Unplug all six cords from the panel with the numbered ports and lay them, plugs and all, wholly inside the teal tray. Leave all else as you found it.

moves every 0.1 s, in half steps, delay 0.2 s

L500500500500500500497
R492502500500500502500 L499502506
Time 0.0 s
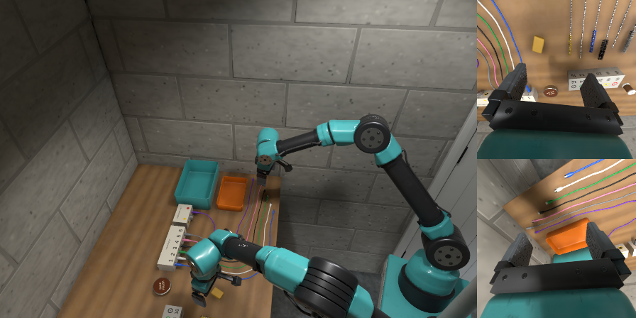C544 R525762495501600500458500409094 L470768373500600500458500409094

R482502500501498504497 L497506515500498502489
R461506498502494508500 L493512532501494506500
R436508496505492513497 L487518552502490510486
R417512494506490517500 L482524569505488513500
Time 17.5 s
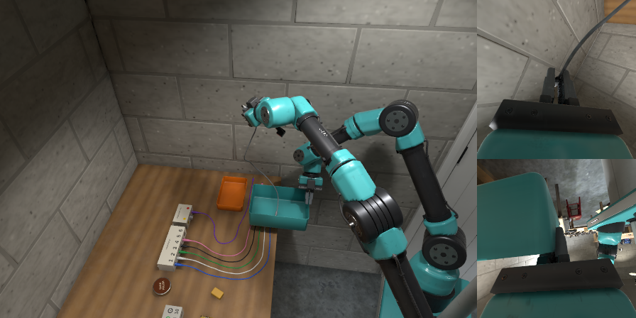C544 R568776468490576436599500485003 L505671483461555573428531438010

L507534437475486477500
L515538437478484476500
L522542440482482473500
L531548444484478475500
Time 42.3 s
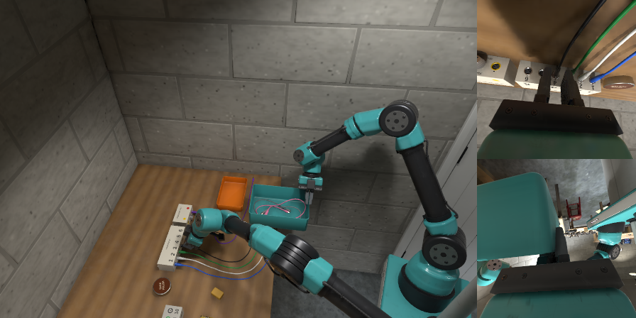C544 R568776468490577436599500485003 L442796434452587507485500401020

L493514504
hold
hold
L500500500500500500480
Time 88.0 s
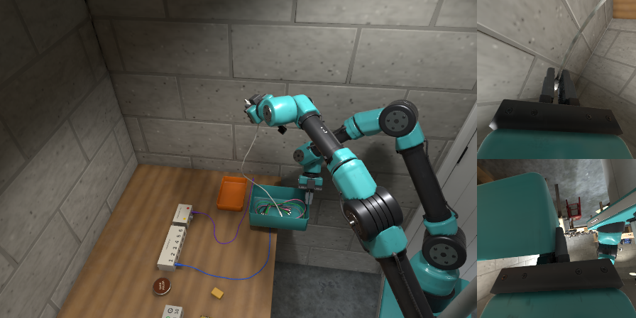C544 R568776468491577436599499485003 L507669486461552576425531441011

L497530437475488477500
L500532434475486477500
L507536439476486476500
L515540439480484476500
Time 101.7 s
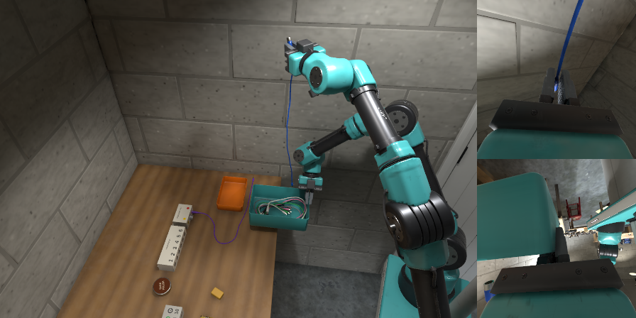C544 R568776468491577436599499485003 L535607474463506593408509462010

hold
hold
hold
hold
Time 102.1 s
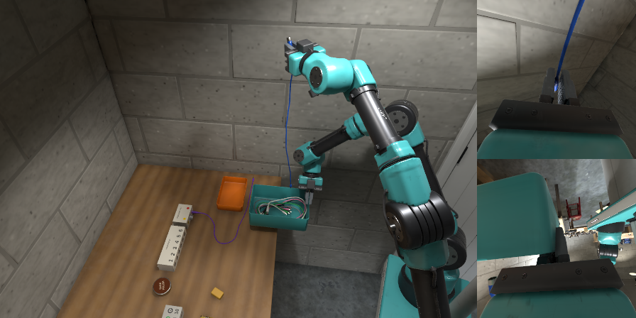C544 R568776468491577436599499485003 L535607474463506593408509462010

hold
hold
hold
hold
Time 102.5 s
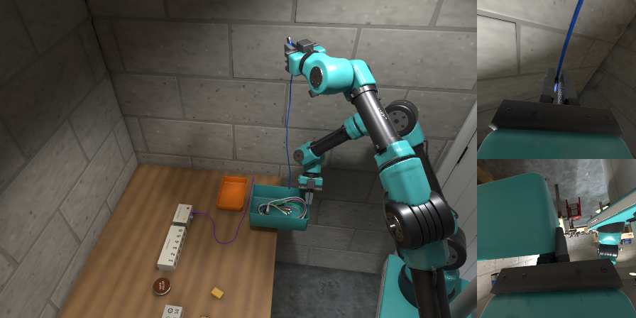C544 R568776468491577436599499485003 L535607474463506593408509462010

hold
hold
hold
hold
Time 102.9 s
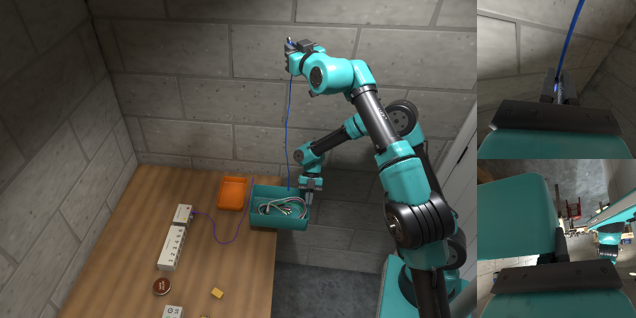C544 R568776468491577436599499485003 L535607474463506593408509462010

hold
hold
hold
hold
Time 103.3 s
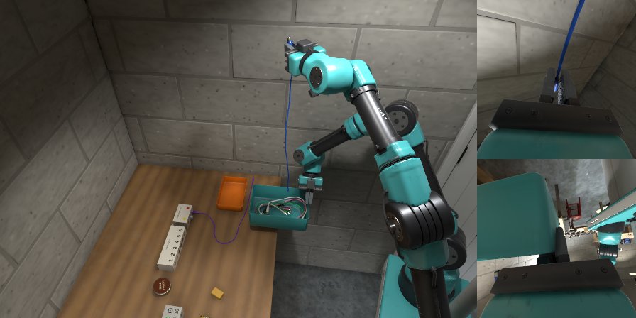C544 R568776468491577436599499485003 L535607474463506593408509462010

hold
hold
L500516502493502497500
L499536504485502495500
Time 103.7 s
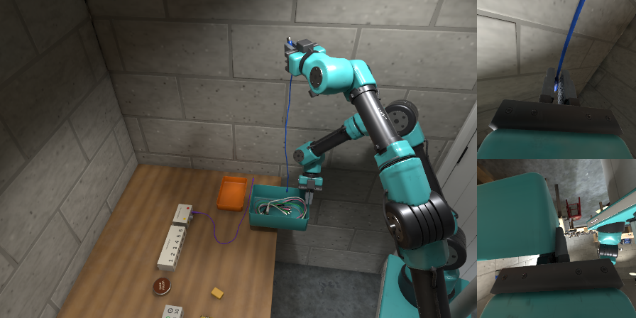C544 R568776468491577436599499485003 L535607474463506593408509462010

L496558509477500491500
L495574513473500488500
L490584529475500489500
L484586547484500493500
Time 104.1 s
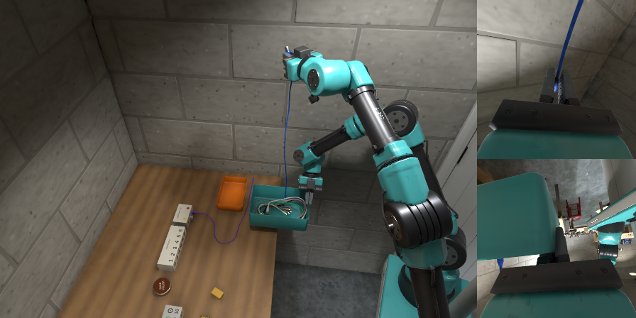C544 R568776468491577436599499485003 L534619476465523591408509462010

L476572567502502500500
L468558579517502504500
L464552588526500507500
L463544584530500508500
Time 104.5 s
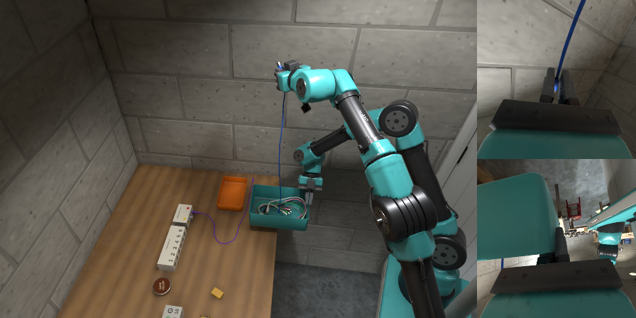C544 R568776468491577436599499485003 L529636490466524591408510463010

L454554571525498501500
L449562550515494493500
L450564517501492485500
L456564485487490478500
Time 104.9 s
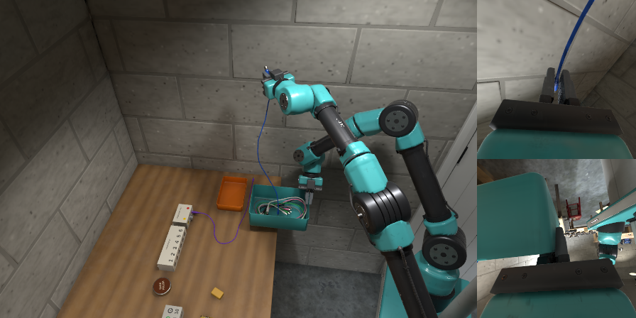C544 R568776468491577436599499485003 L519648505464509593409516463010

L465554463480490474500
L472550457476490475500
L479544451474490475500
L483540449475490477500
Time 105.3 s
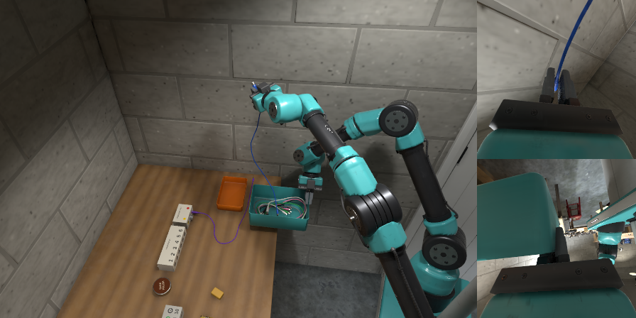C544 R568776468491577436599499485003 L511661499460528587416527453010

L484536444475490477500
L486534444473490477500
L489530439473490477500
L493532438473490477500
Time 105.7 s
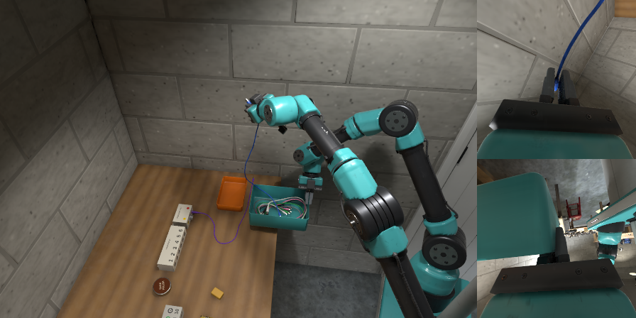C544 R568776468491577436599499485003 L507669487461551577425531442010

L497530437475488477500
L501532436475486477500
L507536437476486476500
L513540438478484476500
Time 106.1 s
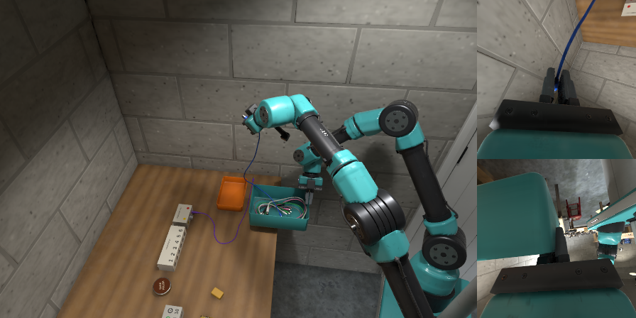C544 R568776468491577436599499485003 L506676473465571562436530429010

L524544440482480475500
L533548444486478474500
L542552450491476475500
L549558454493474477500
